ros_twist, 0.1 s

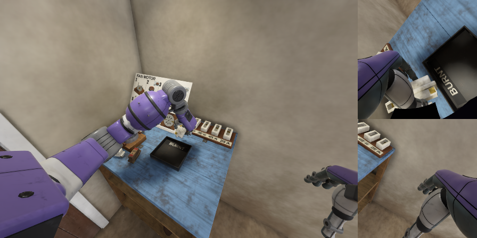R 434 -162 983, 0 0 -100, 100 0 0, 96, tips 15 -12 123, 21 106 124, 4 106 125, -13 107 122. L 558 266 916, 27 48 -83, -18 88 45, 24, tips 15 -20 124, 15 -74 125, 6 -44 63, -10 -42 57. Base. Head 31 35. Camera 175 46 1287, 70 43 -57, 52 -85 0

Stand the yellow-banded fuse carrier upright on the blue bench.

right_twist: {linear: {x: 0.000, y: 0.000, z: 0.000}, angular: {x: 0.00, y: 0.00, z: 0.00}}
right_gripper: {position: 0.096}
right_thumb: {thumb_x: 0.000, thumb_y: 0.000, thumb_z: 0.000}
right_index: {index_x: 0.000, index_y: 0.000, index_z: 0.000}
right_middle: {middle_x: 0.000, middle_y: 0.000, middle_z: 0.000}
right_ring: {ring_x: 0.000, ring_y: 0.000, ring_z: 0.000}
left_twist: {linear: {x: -0.047, y: -0.144, z: -0.011}, angular: {x: -0.52, y: 0.48, z: 0.26}}
left_gripper: {position: 0.009}
left_thumb: {thumb_x: 0.000, thumb_y: 0.000, thumb_z: 0.000}
left_index: {index_x: 0.000, index_y: 0.000, index_z: 0.000}
left_middle: {middle_x: 0.000, middle_y: 0.000, middle_z: 0.000}
left_ring: {ring_x: 0.000, ring_y: 0.000, ring_z: 0.000}
cmd_vel: {linear: {x: 0.000, y: 0.000}, angular: {z: 0.00}}
head: {pan: 0.00, tilt: 0.00}
